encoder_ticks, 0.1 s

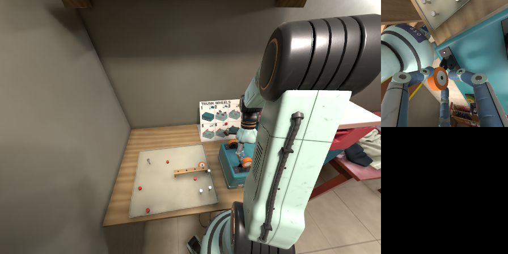R joints 50 11 122 -4 67 41, 147 -243 242, -38 22 -90, -4 -97 -22, 39, tips 0 -32 146, 15 8 142, -28 18 147. Torso joints 282. Base. Camera 38 160 757, 58 -44 -69, -60 -80 0
2620,2170,3435,2008,2808,2511,39,0,-32,146,15,8,142,-28,18,147,282,0,0,2048

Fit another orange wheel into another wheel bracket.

2620,2168,3436,2008,2805,2510,23,0,-20,143,15,8,142,-19,2,141,282,0,0,2048
